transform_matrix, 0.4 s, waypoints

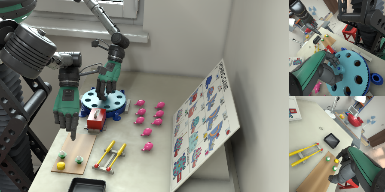R 287 -156 880, 1 -1 -100, 20 -98 1, 43, tips 15 4 124, 15 81 125, 6 44 75, -10 40 66, -22 39 59. L 309 157 833, -1 0 -100, 21 98 -1, 31, tips 16 -21 124, 24 -68 126, 6 -65 125, -10 -42 57, -22 -41 52. Base. Camera 597 -1025 1549, -9 86 -51, 99 14 5
right matrix: 0.980 0.201 0.010 0.287 0.201 -0.980 -0.006 -0.156 0.009 0.008 -1.000 0.880; gripper: 0.043; thumb: 0.015 0.004 0.124; index: 0.015 0.081 0.125; middle: 0.006 0.044 0.075; ring: -0.010 0.040 0.066; little: -0.022 0.039 0.059
left matrix: -0.977 0.211 -0.011 0.309 0.211 0.977 -0.004 0.157 0.010 -0.007 -1.000 0.833; gripper: 0.031; thumb: 0.016 -0.021 0.124; index: 0.024 -0.068 0.126; middle: 0.006 -0.065 0.125; ring: -0.010 -0.042 0.057; little: -0.022 -0.041 0.052
base: 0.000 0.000 0.000

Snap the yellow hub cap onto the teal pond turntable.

right matrix: 0.971 -0.240 -0.007 0.265 -0.240 -0.971 -0.003 -0.222 -0.006 0.005 -1.000 0.832; gripper: 0.035; thumb: 0.015 0.010 0.125; index: 0.015 0.077 0.126; middle: 0.006 0.043 0.074; little: -0.021 0.039 0.058
left matrix: -0.990 0.033 -0.134 0.366 0.037 0.999 -0.023 0.160 0.133 -0.027 -0.991 0.880; gripper: 0.040; thumb: 0.016 -0.019 0.124; index: 0.024 -0.074 0.125; middle: 0.006 -0.074 0.125; ring: -0.010 -0.040 0.064; little: -0.022 -0.039 0.057
